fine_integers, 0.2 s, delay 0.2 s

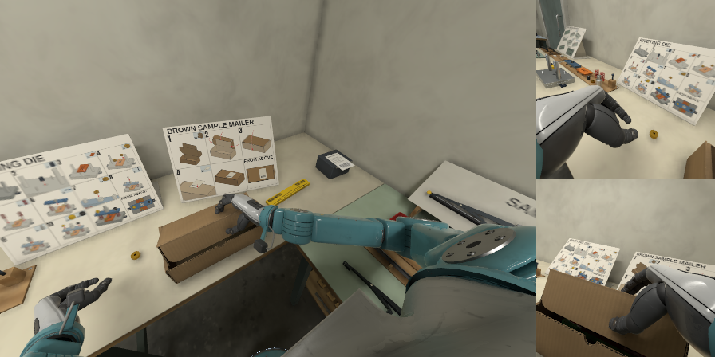R 464 -91 139, 37 59 -72, 89 0 46, 49, tips 13 14 124, 21 77 126, 4 80 125. L 468 220 112, 66 -39 -64, -51 -86 0, 6, tips 15 -32 124, 15 -62 126, 7 -43 74. Base. Head -31 42. Camera 139 -43 569, 64 -38 -67, -51 -86 0
46352,-9063,13875,-18268,-21426,-11360,4947,1328,1370,12443,2065,7685,12596,438,7950,12494,46777,22014,11174,25661,-6953,11990,568,1508,-3183,12421,1549,-6170,12578,660,-4331,7411,0,0,0,-5399,7324

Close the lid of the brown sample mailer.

46071,-9174,12405,-18263,-21662,-11986,3310,1500,2309,12355,2065,6985,12496,437,7750,12494,46854,21966,11143,25683,-6936,11991,575,1506,-3191,12421,1545,-6161,12577,657,-4333,7423,-9,0,-1,-5391,7324
